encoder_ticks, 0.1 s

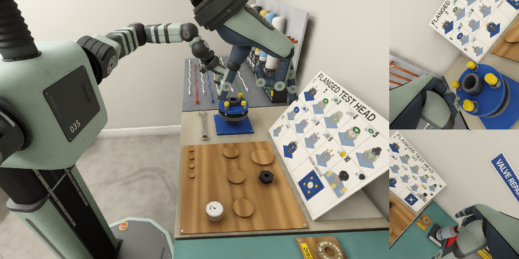R joints 149 21 64 95 71 -20 -18, 509 -105 427, -1 0 -100, 100 1 -1, 61, tips 13 -11 103, 13 89 104, 5 37 62, -9 34 56. L joints 154 90 27 105 57 14 -72, 461 470 153, 1 0 -100, -99 -13 -1, 0, tips 17 -37 68, 15 -38 104, 5 -37 63, -8 -34 55. Torso joints 738. Base. Camera 464 -389 573, -14 79 -59, 99 13 -6
3749,2289,2780,3125,2859,1823,1839,61,13,-11,103,13,89,104,5,37,62,-9,34,56,3803,3077,2360,3246,2691,2204,1231,0,17,-37,68,15,-38,104,5,-37,63,-8,-34,55,738,0,0,2048

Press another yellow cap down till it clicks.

3749,2289,2780,3125,2859,1823,1840,61,13,-11,103,13,88,104,5,37,62,-8,34,56,3803,3079,2361,3245,2692,2204,1230,0,18,-37,68,15,-40,105,5,-37,62,-9,-34,56,738,0,0,2048
